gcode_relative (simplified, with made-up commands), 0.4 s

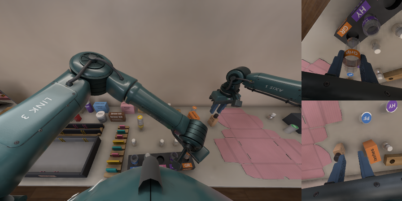R 482 -349 1006, 1 0 -100, -6 100 0, 28. L 297 -166 958, 18 -24 -95, 83 55 1, 34. Base. Head 0 41. Camera 114 0 1405, 75 0 -66, 0 -100 0

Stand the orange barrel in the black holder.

T2 G91 G1 X-0.4 Y-0.3 Z-10.3 A0.1 B0.1 C-0.3 S30.9
